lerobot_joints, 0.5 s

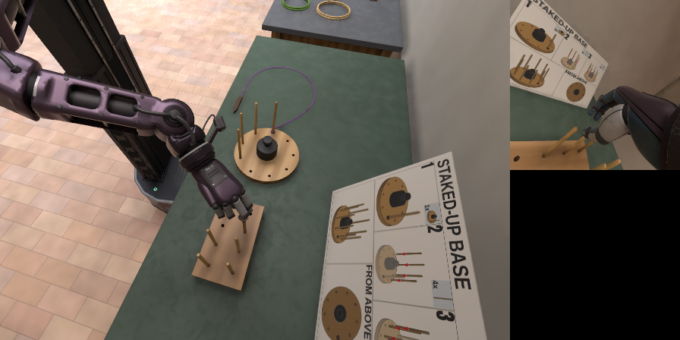R joints 36 81 -61 93 16 -47 92, 482 -535 193, 24 -22 -95, 71 -63 33, 20, tips 13 23 105, 20 56 106, 5 55 106, -8 33 55, -18 33 50. Torso joints 780. Base. Camera 529 -703 628, -5 51 -86, 99 11 1
{"j1.pos": 36.4, "j2.pos": 81.0, "j3.pos": -61.2, "j4.pos": 92.8, "j5.pos": 15.8, "j6.pos": -47.3, "j7.pos": 92.2, "grip.pos": 24, "thumb_x.pos": 12.9, "thumb_y.pos": 23.1, "thumb_z.pos": 104.6, "index_x.pos": 20.2, "index_y.pos": 55.5, "index_z.pos": 105.6, "middle_x.pos": 5.4, "middle_y.pos": 55.0, "middle_z.pos": 105.5, "ring_x.pos": -8.1, "ring_y.pos": 33.5, "ring_z.pos": 55.3, "little_x.pos": -17.5, "little_y.pos": 32.9, "little_z.pos": 49.8, "t1.pos": 780.0, "forward.pos": 0.0, "left.pos": 0.0, "turn_left.pos": 0.0}

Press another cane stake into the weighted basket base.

{"j1.pos": 37.2, "j2.pos": 76.1, "j3.pos": -66.7, "j4.pos": 87.4, "j5.pos": 9.4, "j6.pos": -45.3, "j7.pos": 98.4, "grip.pos": 24, "thumb_x.pos": 12.9, "thumb_y.pos": 23.1, "thumb_z.pos": 104.7, "index_x.pos": 19.8, "index_y.pos": 56.0, "index_z.pos": 105.7, "middle_x.pos": 5.4, "middle_y.pos": 55.7, "middle_z.pos": 105.8, "ring_x.pos": -8.2, "ring_y.pos": 33.5, "ring_z.pos": 55.2, "little_x.pos": -17.3, "little_y.pos": 32.8, "little_z.pos": 49.9, "t1.pos": 779.6, "forward.pos": -0.1, "left.pos": -0.1, "turn_left.pos": 0.0}
